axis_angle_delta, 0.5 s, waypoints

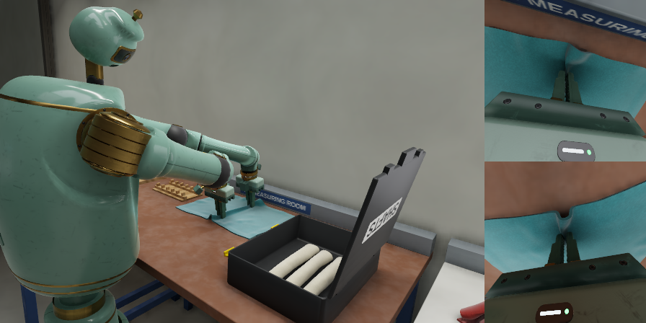R 502 147 17, 16 6 -98, -31 95 1, 7. L 665 194 16, 16 6 -98, 31 -95 -1, 4. Base. Camera -54 -867 509, 52 82 -24, 85 -52 4

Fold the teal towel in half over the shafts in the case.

right position: 0.0 0.0 0.0; rotation: -0.87 0.00 0.49 0.7; gripper: 1.3
left position: 0.0 0.1 -0.4; rotation: -0.40 0.91 0.10 0.4; gripper: 0.2
base: 0.0 0.0 0.0
